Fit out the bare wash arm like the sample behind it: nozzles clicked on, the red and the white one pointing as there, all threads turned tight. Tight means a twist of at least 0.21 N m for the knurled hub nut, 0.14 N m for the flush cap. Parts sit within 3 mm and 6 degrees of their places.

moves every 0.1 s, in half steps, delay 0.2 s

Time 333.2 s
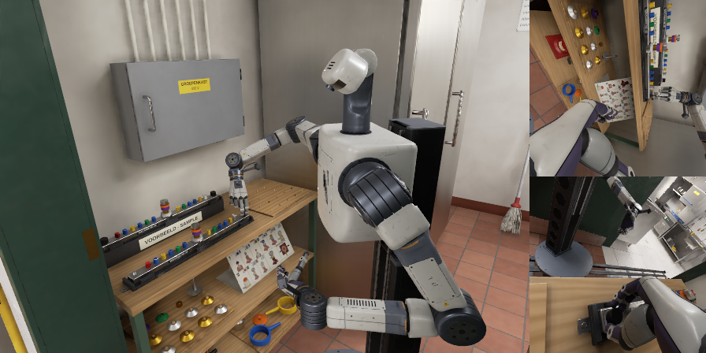C520 R469653563500600499537500407025t516526624i524566625m506566626r490543556l478542551e529573595 L514652465523474594566434466096t515512623i521394624m504394625r487393622l472396602e600640392

R500500500502384499500l500499503
R500500500502382499500t499500500
R500500500502382499500r500500502l501500502
R499500498502384499500i500501500r500500502l500500502e465496485
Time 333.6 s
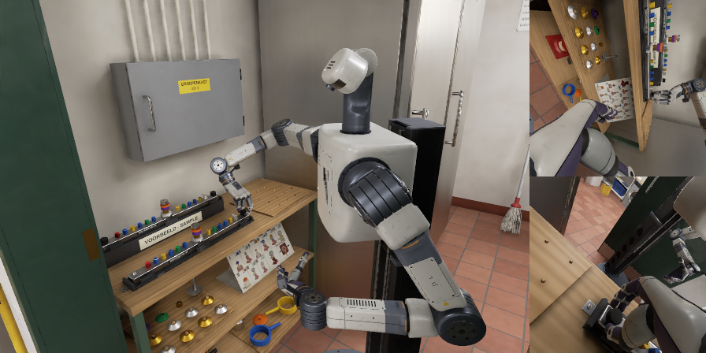C520 R468653564499600500593501464026t516526624i524567625m506568626r490541559l478541553e515574590 L514652465523474594566434465096t515512623i521394624m504394625r487393622l472396602e600640392

R499500498502384499500
R500500500502384499500r500500502l500500502
R502500499502384499500r500500502
R500500500500386500500r500500502e515492508
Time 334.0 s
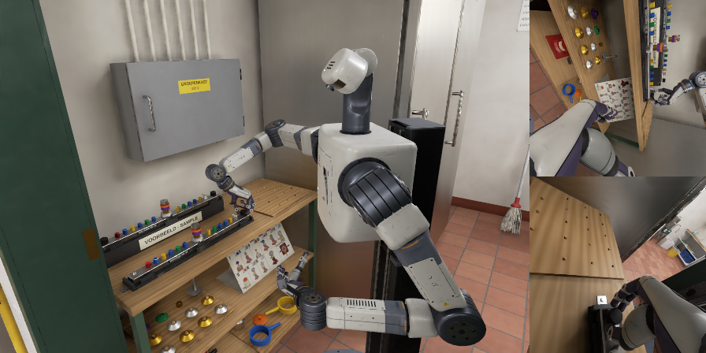C520 R468653564500600500589500545027t515526624i524568625m506568626r490541561l478541556e510574588 L514652465523474594566434465096t515512623i521394624m504394625r487393622l472396602e600640392

R500500500500384500500r500500502l500500501
R500500500500386500500
R502500499500386500500r500500502l501500501
R500500500500384500500r500499501
